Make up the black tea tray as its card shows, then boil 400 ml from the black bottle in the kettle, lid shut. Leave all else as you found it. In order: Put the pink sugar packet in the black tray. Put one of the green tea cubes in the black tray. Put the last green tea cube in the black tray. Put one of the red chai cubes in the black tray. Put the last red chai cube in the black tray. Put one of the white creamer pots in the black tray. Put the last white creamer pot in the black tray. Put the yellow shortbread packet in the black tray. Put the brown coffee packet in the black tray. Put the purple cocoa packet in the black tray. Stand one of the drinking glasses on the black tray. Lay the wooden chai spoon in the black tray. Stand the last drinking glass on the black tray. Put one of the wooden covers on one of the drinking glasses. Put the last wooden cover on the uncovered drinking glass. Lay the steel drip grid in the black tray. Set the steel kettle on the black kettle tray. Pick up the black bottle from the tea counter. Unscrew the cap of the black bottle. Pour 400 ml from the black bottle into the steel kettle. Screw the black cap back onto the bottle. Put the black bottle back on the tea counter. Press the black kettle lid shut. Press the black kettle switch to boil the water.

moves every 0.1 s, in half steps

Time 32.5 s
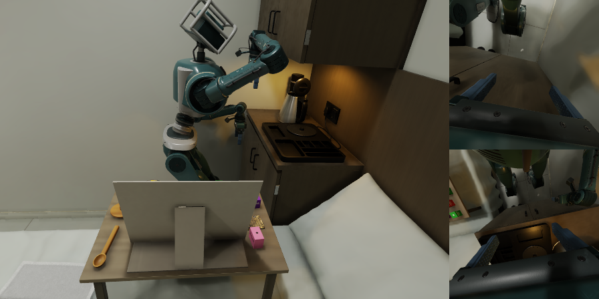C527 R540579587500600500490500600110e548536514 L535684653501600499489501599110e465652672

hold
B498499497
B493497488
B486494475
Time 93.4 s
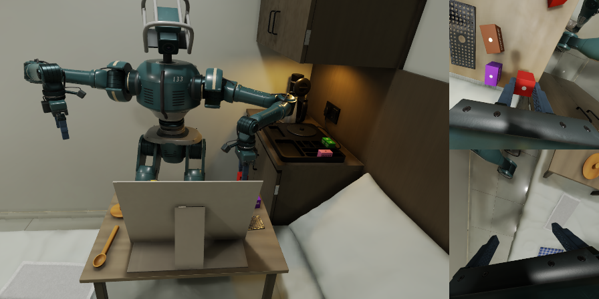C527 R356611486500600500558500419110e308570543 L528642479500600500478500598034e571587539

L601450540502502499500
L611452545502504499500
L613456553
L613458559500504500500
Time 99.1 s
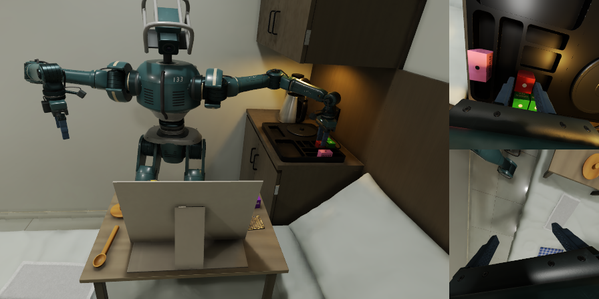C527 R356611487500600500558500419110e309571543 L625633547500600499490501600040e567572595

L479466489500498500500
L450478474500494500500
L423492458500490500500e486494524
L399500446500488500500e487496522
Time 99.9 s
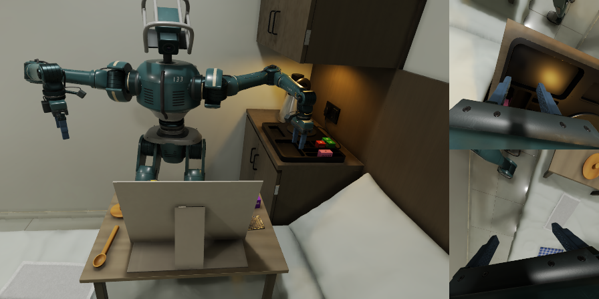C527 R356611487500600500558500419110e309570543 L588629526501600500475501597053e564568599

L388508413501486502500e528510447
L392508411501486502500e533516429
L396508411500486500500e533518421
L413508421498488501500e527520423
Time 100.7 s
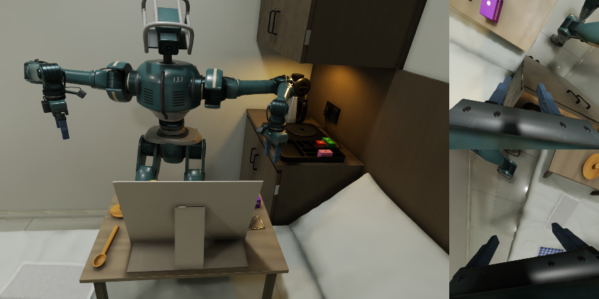C527 R356611487500600500558500419110e309571543 L555632498501600500461500592053e574574572

L432508439500490500500
L409512429500488500500
L394514427500488500500
L381516432498486501500
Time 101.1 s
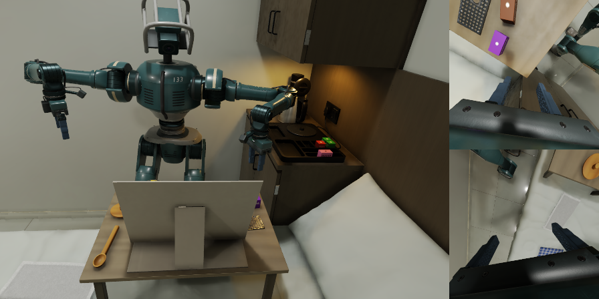C527 R356611487500600500558500419110e309571543 L535634483500600501453500588053e574581551

L375518442498486501500
L369520458498488501500e460530386
L367520473498488501500
L362520485498488501500
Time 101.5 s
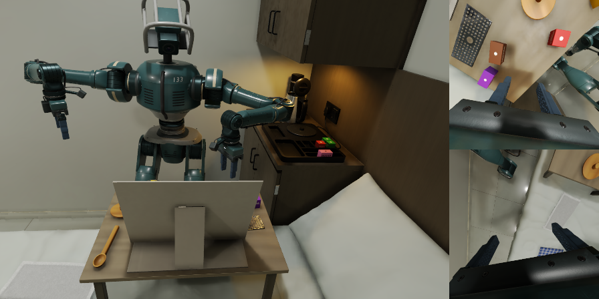C527 R356611487500600500558500419110e309571543 L511638475500600500446500584053e566588526

L364522494500488500500
L376522499500490500500
L395524501498492501500
L432524501
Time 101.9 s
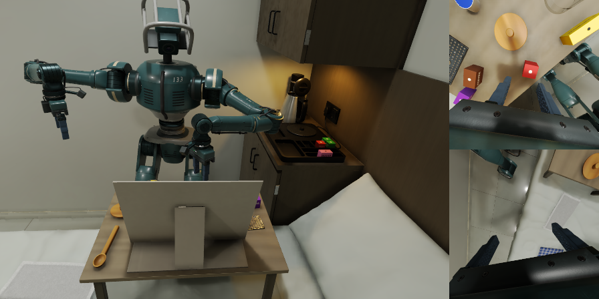C527 R356611487500600500558500419110e309571543 L483643475500600500440500580053e552595508

L463522501500498500500
L487514499
hold
hold
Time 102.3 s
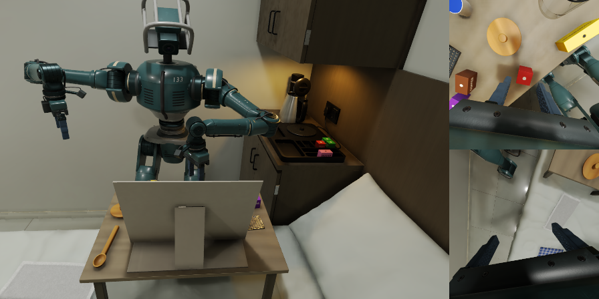C527 R356611487500600500558500419110e309571543 L480646475500600500439500579053e549597505

hold
hold
L500506500
L501514502
L501524502
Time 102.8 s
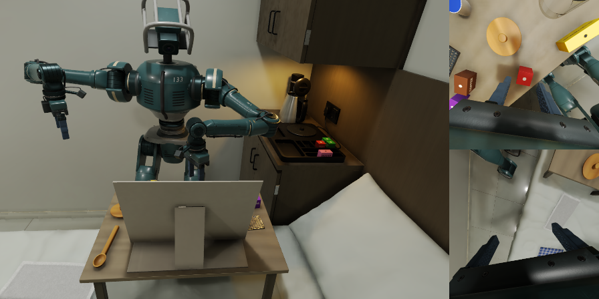C527 R356611487500600500558500419110e309571543 L481647475500600500439500579053e549598506

L501532502
L501538502
L501538502500500500490
L501530502
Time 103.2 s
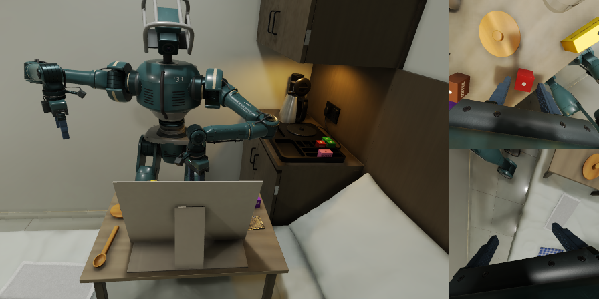C527 R356611487500600500558500419110e309571543 L481654475500600500439500579050e549601507

L500518500
L500508500
hold
L500500500
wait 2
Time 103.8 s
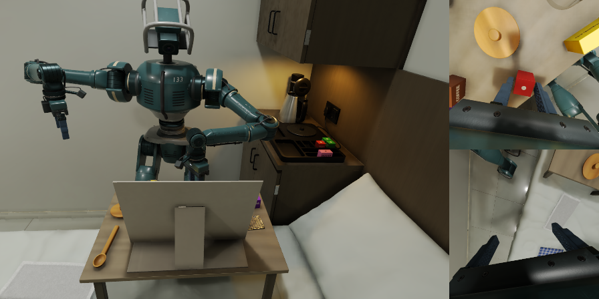C527 R356611487500600500558500419110e309571543 L481657475500600500439500579043e549602507

L500500500500500500490
hold
hold
hold
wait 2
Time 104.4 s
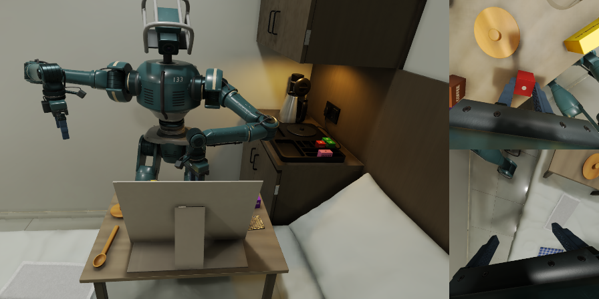C527 R356611487500600500558500419110e309571543 L481657475500600500439500579034e549602507

L500484500
L502466499
L514444498498498501500
L533430500501494502500
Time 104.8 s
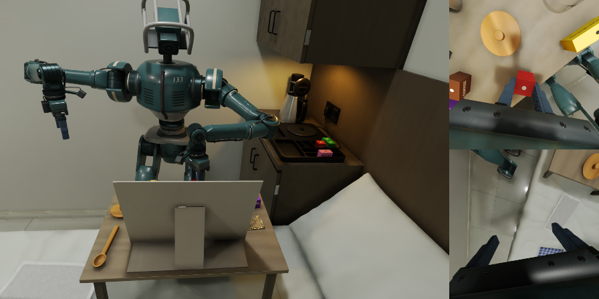C527 R356611487500600500558500419110e309571543 L482650475500600500439500579034e550599507

L568434501500488500500
L601448500500484500500
L623460503502480499500
L632460505502478499500
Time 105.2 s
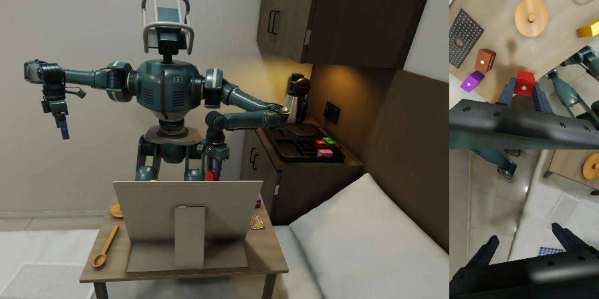C527 R356611487500600500558500419110e309571543 L501639475500600500431500572034e562592519

L634462513500478500500
L633464525500476500500
L631466542500474500500
L626468556502474499500
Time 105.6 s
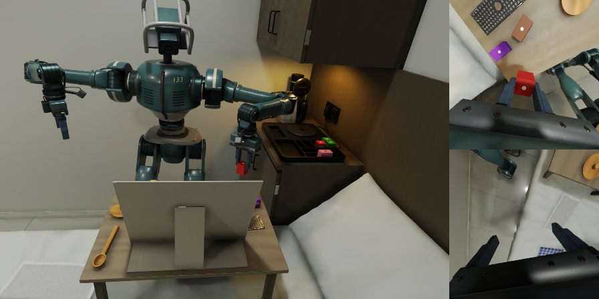C527 R356611487500600500558500419110e309571543 L525632479499600500421500561034e572584542

L619472568501476498500
L612474578501476498500
L597478578500478500500e498464620
L579482572500480500500e491480600
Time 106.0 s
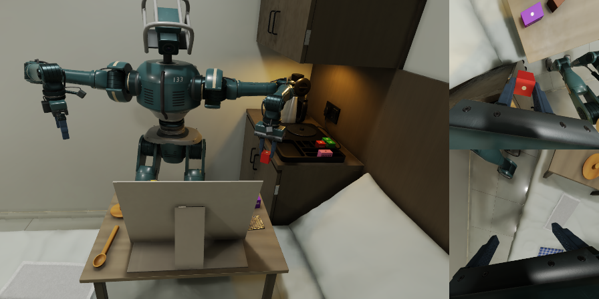C527 R356611487500600500558500419110e309571543 L552626496500600500410500544034e574575568

L558488555500484500500e489484575
L540492541502490499500e490490550
L543492545502490499500e487486551
L556490558500486500500e480486565
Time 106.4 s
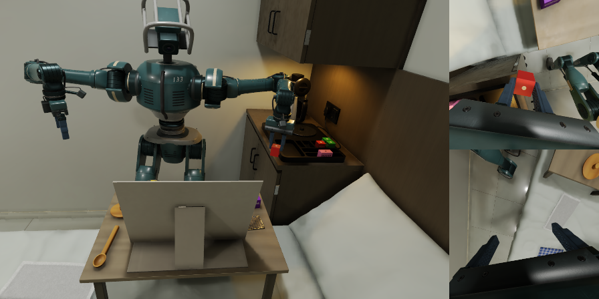C527 R356611486500600500558500419110e309571543 L562624507499600500407499535034e572572581

L576486577499480498500e471484578
L590484590501478498500e464484584
L600486596502476499500e462486576
L603488595500476500500e465492563
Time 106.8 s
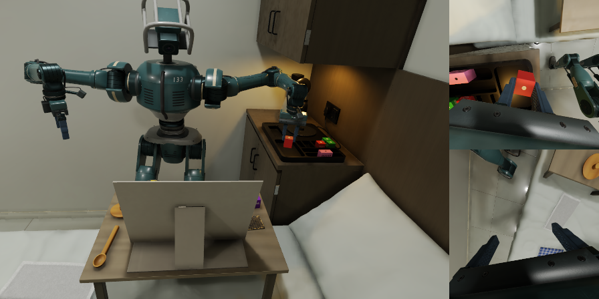C527 R356611487500600500558500419110e309571543 L580621525500600500402500521034e564569598

L607490592500478500500e472494544
L610492589502478499500e482498527
L613496584502478499500e492498510
L616498579502478499500e503498495
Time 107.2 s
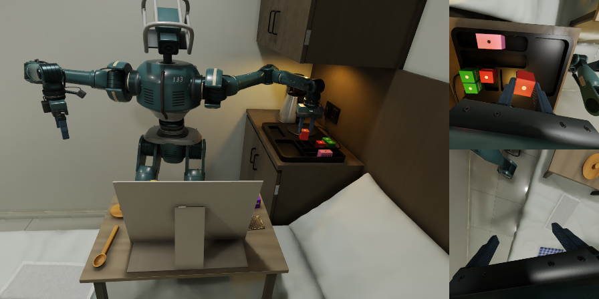C527 R356611487500600500558500419110e309571543 L603619543499600500400499504034e560568605

L608502571501480498500e510500485
L594506560501482498500e513504480
L566512540501488498500e515510479
L537516521e509508487
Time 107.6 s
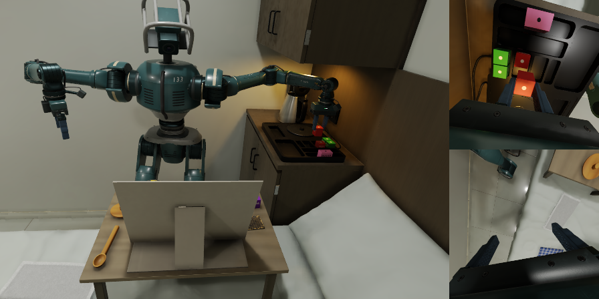C527 R356611487500600500558500419110e309571543 L623620557500600500400500491034e563569601

L514514505500498500500
hold
L501500498
L502500499501500498500
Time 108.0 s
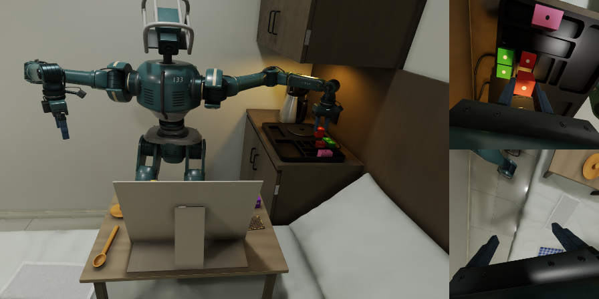C527 R356611487500600500558500419110e309571543 L624622557499600500400499490034e563570601

hold
hold
L498506501
L498514501
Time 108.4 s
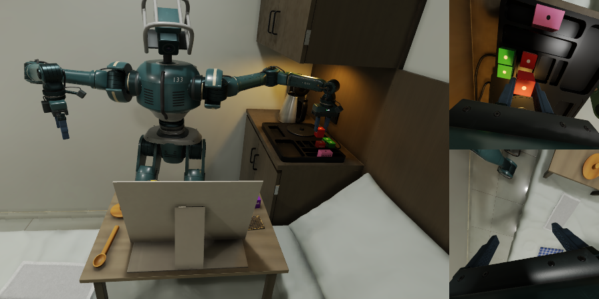C527 R356611487500600500558500419110e309571543 L625622557500600500400500490034e563570601

L498528501
L500540500
L500540500
L499536498
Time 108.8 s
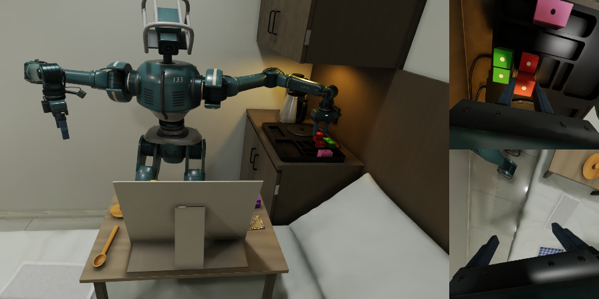C527 R356611487500600500558500419110e309571543 L624630557500600501400500490034e563572601

L500530500
L500526500
L500520500
L500514500
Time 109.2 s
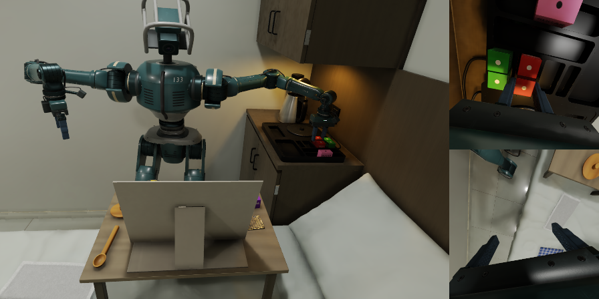C527 R356611487500600500558500419110e309571543 L624635557500600500400500490034e563573601

L500508500
hold
hold
L500500500500500500506
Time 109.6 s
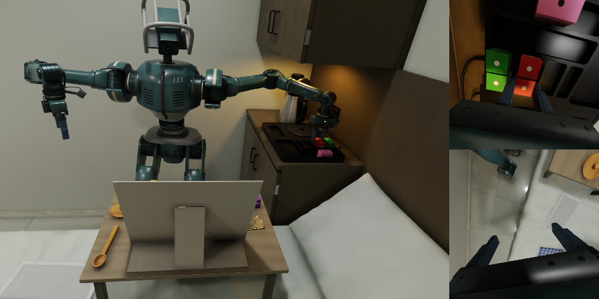C527 R356611487500600500558500419110e309571543 L624636557500600500400500490034e563573601

hold
hold
hold
L500498500
L500486500
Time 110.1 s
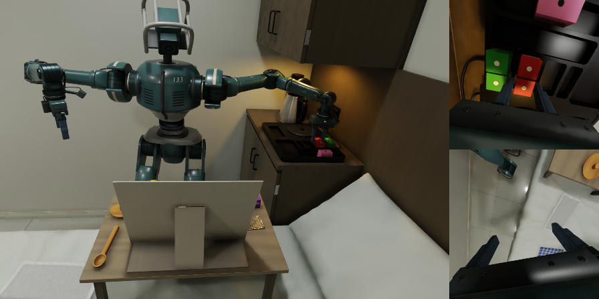C527 R356611487500600500558500419110e309571543 L624636557500600500400500490040e563573601

L499472498
L494464493e499496502
L484464486500498500500
L462476466500494500500
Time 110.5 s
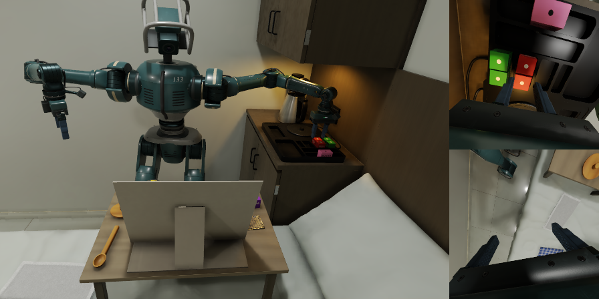C527 R356611487500600500558500419110e309570543 L623629556500600500401500490040e563572601

L441492447500490500500
L421500426500486500500
L407502413498484501514e503498495
L399502407498484501500e509500485
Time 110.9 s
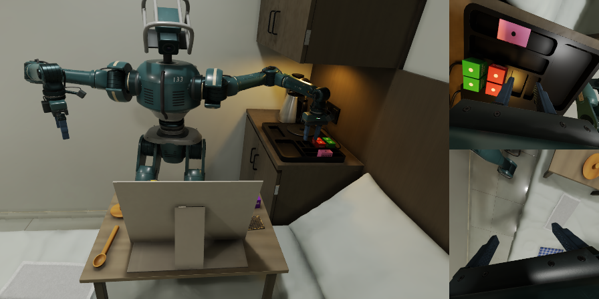C527 R356611487500600500558500419110e309570543 L607628542500600500402500481045e562570602

L398502405500484500500e516502473
L399504407500484500500e522504459
L399504407498482501500e525506452
L397506405498482501500e528506441
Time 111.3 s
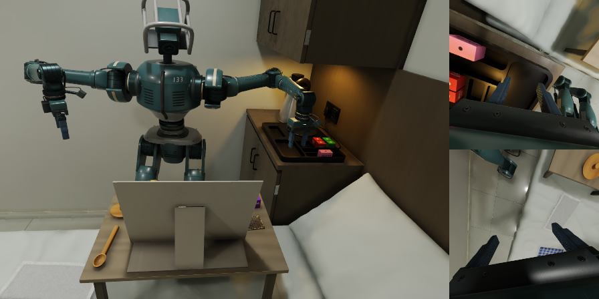C527 R356611487500600500558500419110e309571543 L586629522500600500405500469054e567571594

L399508407500482500500e531510428
L399510407500482500500e530516418
L401510408498482501500e527524404
L413508420498484501500
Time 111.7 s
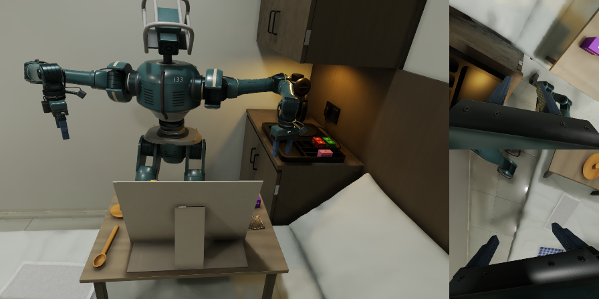C527 R356611487500600500558500419110e309571543 L567630505500600500409500459054e573574577

L426508432498486501500
L446508452500490500500
L459504463500492500500
L454506458500492500500
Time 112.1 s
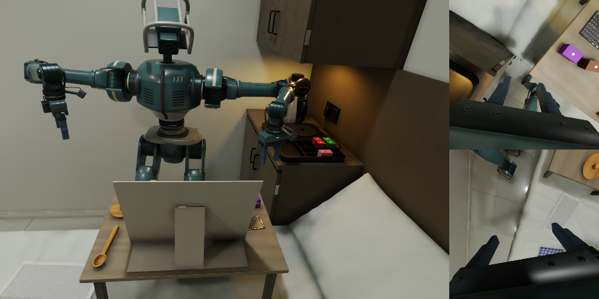C527 R356611487500600500558500419110e309570543 L552632491500600500413500450054e575577563

L440508443498490501500
L421512426498486501500
L407514415499484498500
L400516408499484498500
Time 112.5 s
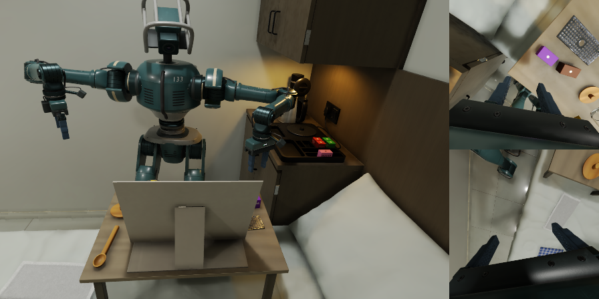C527 R356611487500600500558500419110e309570543 L537634477500600500418500442054e573583542

L397516407498484501500
L400518408498484501500
L400520408498484499500
L399522407499486498500e421516395
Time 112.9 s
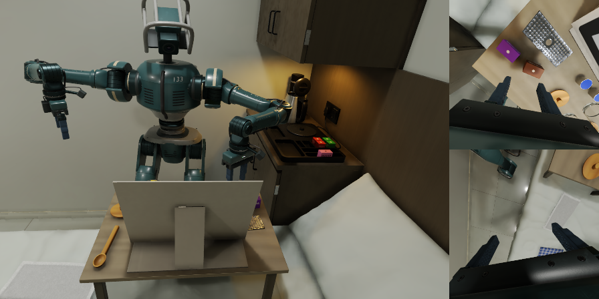C527 R356611487500600500558500419110e309570543 L515637457500600500426500433054e560589517

L400522408498486501500
L400522408498486501500
L402524410498486499500
L410524416498488499500
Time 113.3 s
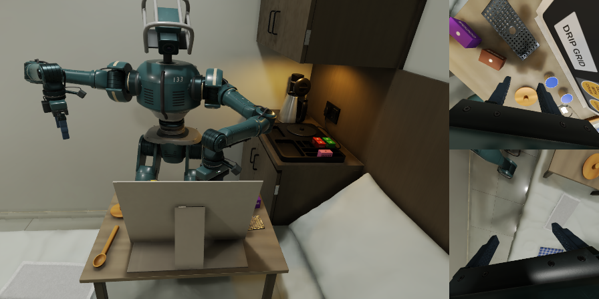C527 R356611487500600500558500419110e309570543 L497641440500600501432500427054e540592497

L424524429498490501500
L450524453498494501500
L474524474
L491516488
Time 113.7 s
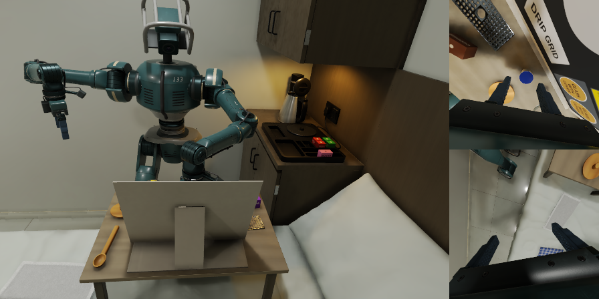C527 R356611487500600500558500419110e309570543 L482647427500600500437501422054e525593489

L499506496498500501500
hold
hold
hold
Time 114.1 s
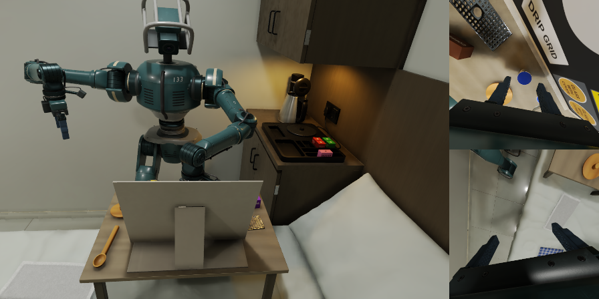C527 R356611487500600500558500419110e309571543 L482648427500600500437500422054e524594489

L500508500
L500518500
L498534501
L498542501500500500490
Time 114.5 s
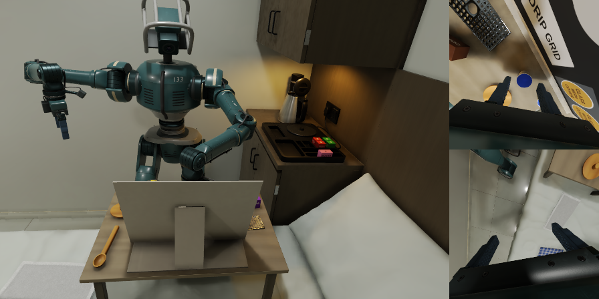C527 R356611487500600500558500419110e309571543 L482653427500600500437500422052e524595489

L498538501
L500524500
L500512500
hold
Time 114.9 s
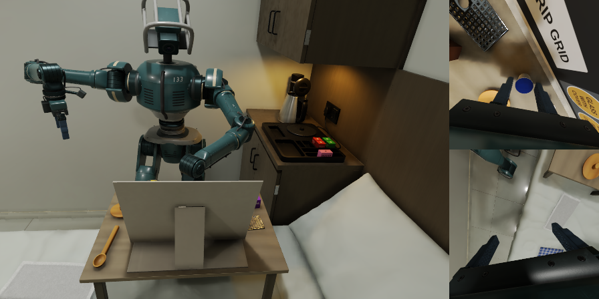C527 R356611487500600500558500419110e309571543 L482657427500600500437500422044e523598490

hold
hold
L500500500500500500490
hold
hold
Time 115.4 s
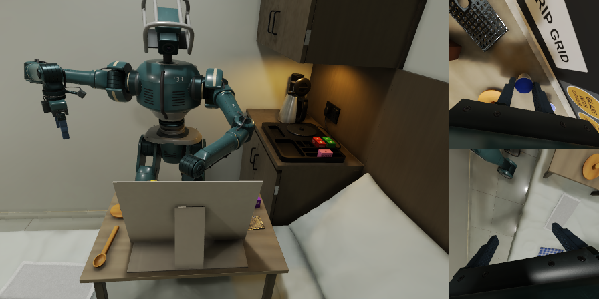C527 R356611487500600500558500419110e309571543 L482657427500600500437500422035e523598490

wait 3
L500486500
L502468499
L510444506
L522432519500498500500
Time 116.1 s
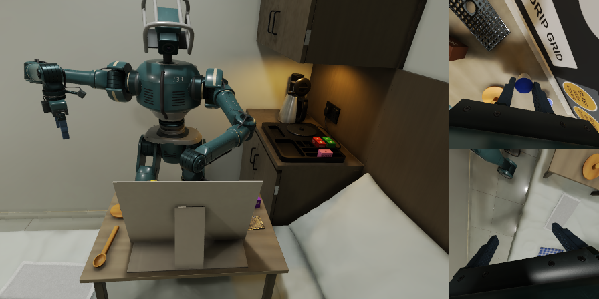C527 R356611487500600500558500419110e309571543 L482653427500600500437500422035e525595490

L546436540500496500500
L568450561
L586458577502496501500
L595460585502494501500
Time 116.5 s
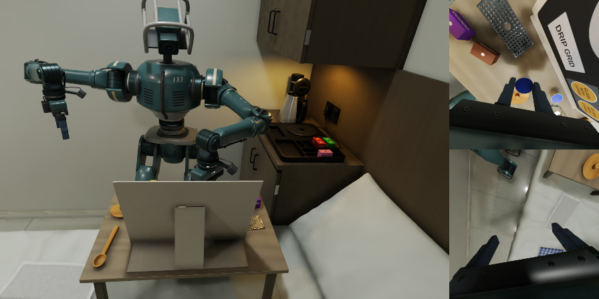C527 R356611487500600500558500419110e309571543 L495640439500600499439499421035e542591498

L598464588502494499500
L598466590502494499500
L598470590502494499500
L600470592502494501500
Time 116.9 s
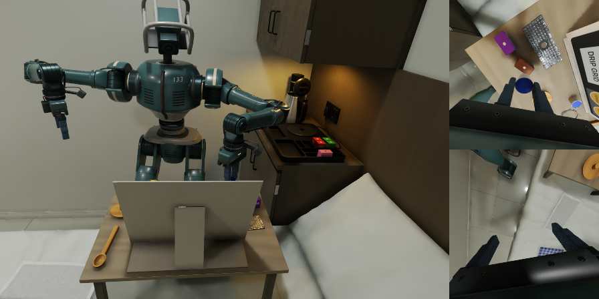C527 R356611487500600500558500419110e309571543 L513633455500600499442499418035e561588517

L602472591502494501500
L602474589502494499500
L597478586500494500500
L589480580
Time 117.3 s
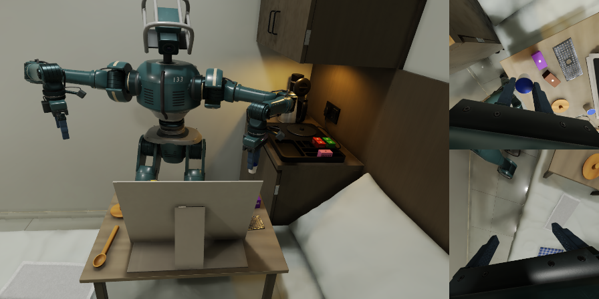C527 R356611487500600500558500419110e309571543 L536627476500600499446499416035e572582542

L573484564502496499500
L553490546
L543492536502498499500
L545492538500498500500
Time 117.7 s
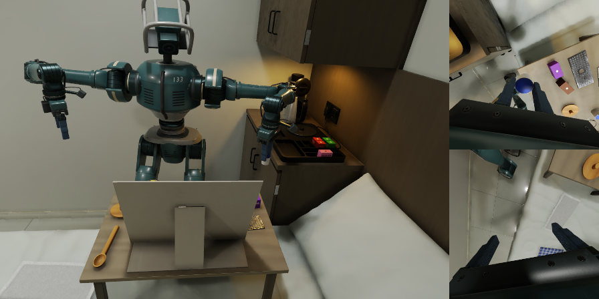C527 R356611487500600500558500419110e309571543 L548625486500600499448500415035e575578557

L562488554500496500500
L578486570502494501500e495482592
L592486583502494501500e488486602
L599486588500494500500e480486598
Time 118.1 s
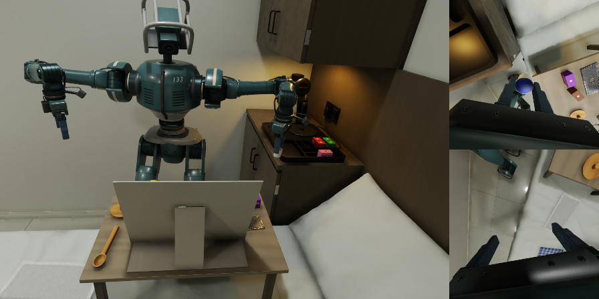C527 R356611487500600500558500419110e309571543 L564622501500600500451500413035e573575575

L600488590500494500500e475486593
L601490593500494500500e472488582
L599492592502496499500e471490572
L599494594502496499500e473496561
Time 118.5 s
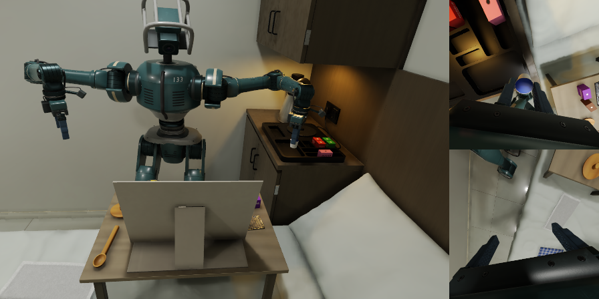C527 R356611487500600500558500419110e309571543 L583620518500600499454499411035e567572593

L597498593502496499500
L597500593500494500500
L588502584
L575506571501496498500
